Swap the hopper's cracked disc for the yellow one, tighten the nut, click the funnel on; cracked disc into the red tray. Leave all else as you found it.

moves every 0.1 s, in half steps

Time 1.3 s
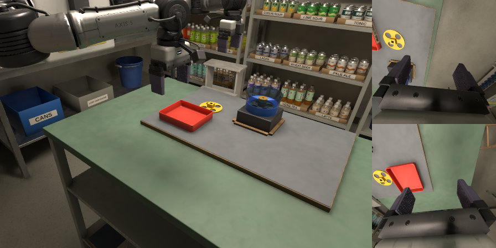C531 R491569408500600500440500420094e415532379 L544569507500600500560500580094e516534583

hold
B500503494
B500511479
B500520460
B500527447
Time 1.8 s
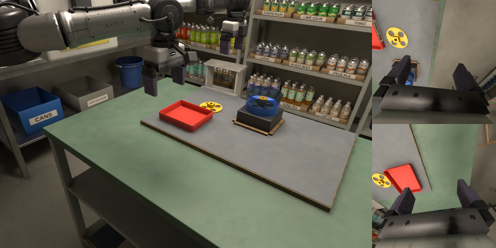C531 R486569404500600500434500425094e410532380 L546569499500600500566500575094e522534578

B499529444
B497526450
B497518464
B499508483
hold
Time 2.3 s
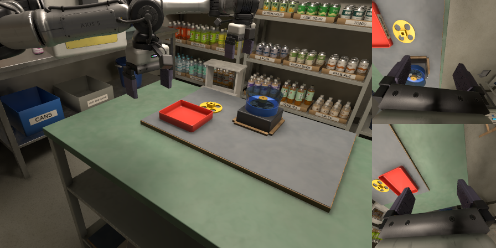C531 R477569400500600500424500435094e397533387 L550569486500600500575500566094e538534566

hold
hold
hold
hold
hold
